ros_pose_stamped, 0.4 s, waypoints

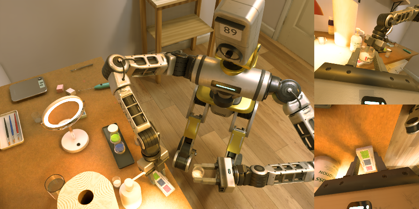R 472 -140 766, 11 22 -97, -90 44 0, 41. L 454 -1 868, 34 -94 0, -94 -34 0, 39. Base. Camera 902 39 1706, -61 -26 -75, -39 92 0
right_pose: {position: {x: 0.4719, y: -0.1403, z: 0.7657}, orientation: {x: -0.524, y: 0.843, z: 0.065, w: 0.105}}
right_gripper: {position: 0.0412}
left_pose: {position: {x: 0.4537, y: -0.0009, z: 0.8676}, orientation: {x: 0.579, y: -0.406, z: 0.579, w: 0.407}}
left_gripper: {position: 0.0394}
base: {forward: 0.0000, left: 0.0000, turn_left: 0.000}

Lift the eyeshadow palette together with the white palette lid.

right_pose: {position: {x: 0.4717, y: -0.1404, z: 0.7660}, orientation: {x: -0.524, y: 0.843, z: 0.065, w: 0.104}}
right_gripper: {position: 0.0314}
left_pose: {position: {x: 0.4537, y: -0.0009, z: 0.8677}, orientation: {x: 0.579, y: -0.406, z: 0.579, w: 0.407}}
left_gripper: {position: 0.0013}
base: {forward: -0.0003, left: 0.0000, turn_left: 0.000}
